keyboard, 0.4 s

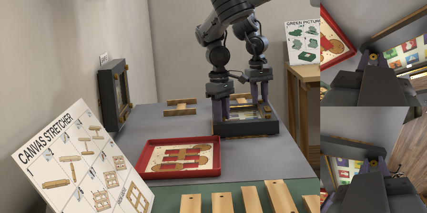R 342 399 1748, 0 100 0, 96 0 29, 29. L 170 399 1541, 0 100 0, 71 0 71, 29. Base. Camera 1349, -2 22 98, 100 10 0

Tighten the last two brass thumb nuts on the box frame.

R> a1 q25 x29 L> r1 s1 q25 x29
